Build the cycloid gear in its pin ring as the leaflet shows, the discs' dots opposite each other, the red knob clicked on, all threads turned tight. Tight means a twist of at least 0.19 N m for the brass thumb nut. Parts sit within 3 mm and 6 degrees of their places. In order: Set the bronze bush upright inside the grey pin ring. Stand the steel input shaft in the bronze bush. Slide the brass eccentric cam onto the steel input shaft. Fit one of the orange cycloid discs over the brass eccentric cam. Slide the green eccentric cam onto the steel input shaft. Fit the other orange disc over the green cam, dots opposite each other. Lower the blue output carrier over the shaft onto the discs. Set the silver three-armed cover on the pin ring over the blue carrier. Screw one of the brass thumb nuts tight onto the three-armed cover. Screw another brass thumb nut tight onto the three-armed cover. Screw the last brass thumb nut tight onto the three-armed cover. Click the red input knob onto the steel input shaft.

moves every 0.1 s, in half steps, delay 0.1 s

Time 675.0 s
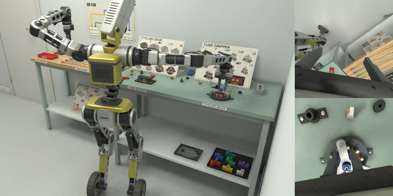C526 R628685664500600500587500451038e571619621 L356619736500600500483500598110e327582673

hold
R498482502
R495452505
R473438517500494500504
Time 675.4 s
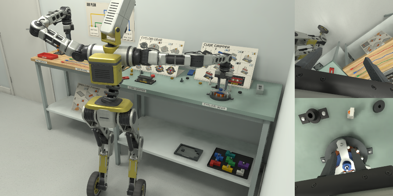C526 R627682664500600500587500451038e571619621 L356619736500600500483500598110e327582673

R434450540500484500500e493496471
R404472557500474500500e495498472
R391490564500468500500e497502482
R388500566500466502500
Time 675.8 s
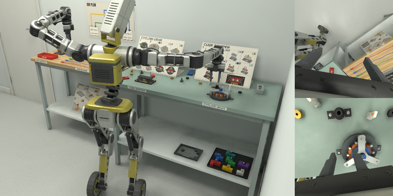C526 R613673674501600500593499464042e569618616 L356619736500600500483500598110e327582673

R386506567500462502500
R384506569500460502500
R386506569500458502500
R386506569498456502500
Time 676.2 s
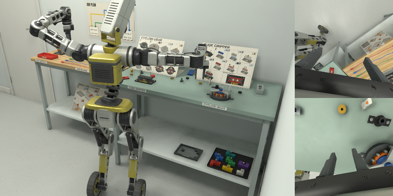C526 R589674688501600500600499491042e570618617 L356619736500600500483500598110e327582673

R386504569498456502500
R386504569500454500500
R386504567500452500500
R388504566500452502500e503512589
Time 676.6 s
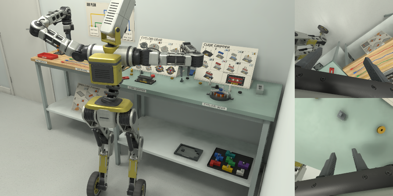C526 R565675703501600500597499525042e572621630 L356619736500600500483500598110e327582673

R388504568500452502500e496512596
R388504568500452502500e489512601
R386504567500452502500e480512607
R388504566500452500500e472510606
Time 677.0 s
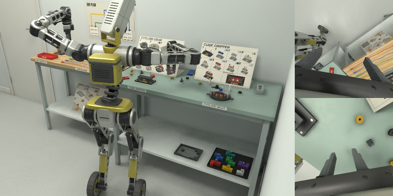C526 R541676718500600499582500557042e572624650 L356619736500600500483500598110e327582673

R388504566502452500500e460512608
R388504568502454500500e450508608
R388504568500456502500
R388502568500456502500
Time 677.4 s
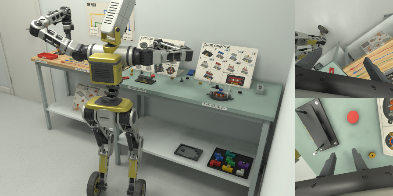C526 R521676731501600500561500579042e564626674 L356619736500600500483500598110e327582673

R388502566500458500500
R388504566502460500500
R388504566502462502500
R388504566500466502500
